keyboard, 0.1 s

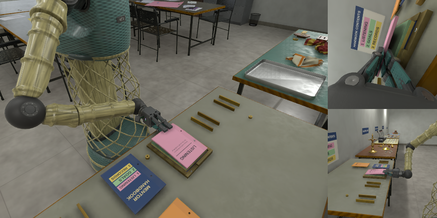R 13 604 635, 67 0 -74, 0 100 0, 6. Base. Camera 653, 0 61 79, 100 0 0

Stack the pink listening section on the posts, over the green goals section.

> s1 x6
